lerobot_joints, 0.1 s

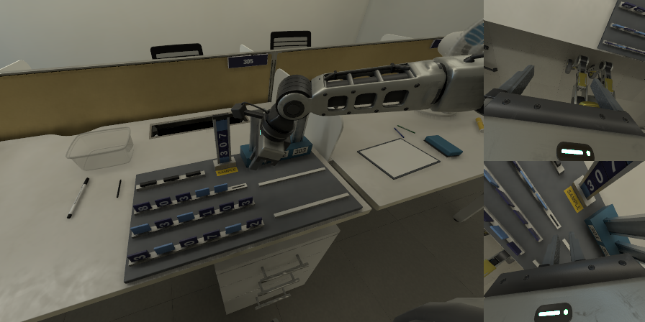R joints 103 52 -110 113 83 -59 -7, 469 -173 118, 30 21 -93, 91 -37 21, 18. L joints 143 79 -106 125 120 -113 51, 279 320 303, 0 0 -100, 0 -100 0, 110. Torso joints 320. Base. Head -18 42. Camera 119 -26 460, 71 -23 -67, -31 -95 0
{"right_j1.pos": 102.7, "right_j2.pos": 52.5, "right_j3.pos": -109.9, "right_j4.pos": 112.9, "right_j5.pos": 83.3, "right_j6.pos": -58.8, "right_j7.pos": -7.2, "right_grip.pos": 17, "left_j1.pos": 142.8, "left_j2.pos": 79.1, "left_j3.pos": -106.3, "left_j4.pos": 124.8, "left_j5.pos": 119.7, "left_j6.pos": -113.0, "left_j7.pos": 50.5, "left_grip.pos": 100, "t1.pos": 320.0, "forward.pos": 0.0, "left.pos": 0.0, "turn_left.pos": 0.0, "pan.pos": -17.9, "tilt.pos": 42.1}

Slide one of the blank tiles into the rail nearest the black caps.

{"right_j1.pos": 100.8, "right_j2.pos": 42.3, "right_j3.pos": -109.5, "right_j4.pos": 105.6, "right_j5.pos": 88.3, "right_j6.pos": -63.4, "right_j7.pos": -12.9, "right_grip.pos": 17, "left_j1.pos": 142.8, "left_j2.pos": 79.1, "left_j3.pos": -106.3, "left_j4.pos": 124.8, "left_j5.pos": 119.7, "left_j6.pos": -113.0, "left_j7.pos": 50.5, "left_grip.pos": 100, "t1.pos": 320.1, "forward.pos": 0.0, "left.pos": 0.0, "turn_left.pos": 0.0, "pan.pos": -17.9, "tilt.pos": 42.0}
